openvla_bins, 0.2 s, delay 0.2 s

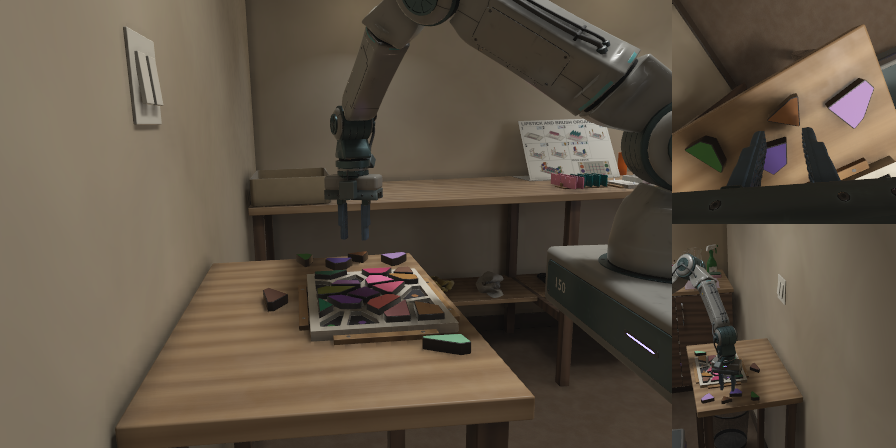R 39 20 1041, 3 98 19, 94 3 -34, 34. Base. Camera 288, -3 -98 -20

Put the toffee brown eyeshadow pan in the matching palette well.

128 134 129 128 128 128 109 128 128 128
